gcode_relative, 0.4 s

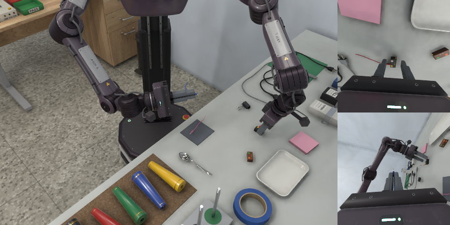R 534 97 205, -6 99 12, 28 13 -95, 4. L 556 377 35, -19 -15 -97, 64 -77 -1, 41. Camera 1262 -36 850, -71 6 -70, 8 100 0

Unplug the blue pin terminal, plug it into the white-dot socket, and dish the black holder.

T1 G91 G1 X0.0 Y0.0 Z0.0 A0.0 B0.0 C0.0 S0.4
T2 G91 G1 X-0.1 Y-0.4 Z-9.1 A0.0 B0.0 C0.0 S0.5
